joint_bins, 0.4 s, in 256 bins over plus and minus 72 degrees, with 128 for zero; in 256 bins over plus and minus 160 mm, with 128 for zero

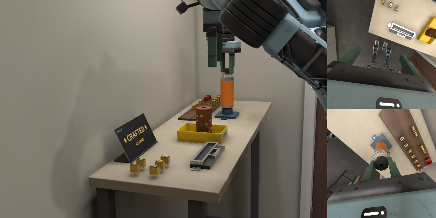R joints 13 127 4 75 128 -84 116, 461 -593 203, 0 0 -100, 82 -58 0, 35. L joints 159 25 -88 93 -53 105 -106, 423 89 324, 0 0 -100, 0 -100 0, 110. Torso joints 360. Base. Camera 289 1145 443, 25 -94 -23, -97 -25 -4

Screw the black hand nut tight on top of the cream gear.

128 134 119 128 137 133 175 56 128 128 128 128 128 128 128 255 129 128 128 128
